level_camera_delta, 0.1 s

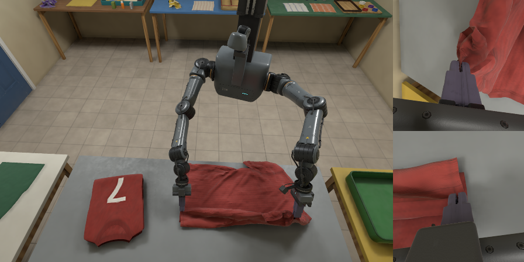R -80 1126 426, 0 68 -73, -100 0 0, 2. L 435 961 338, -3 86 -51, 2 51 86, 3. Base. Camera 1937, 0 76 65, 100 0 0

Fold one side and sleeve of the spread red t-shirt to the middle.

R493500503500501500499 L492500498500501500499 B500500503
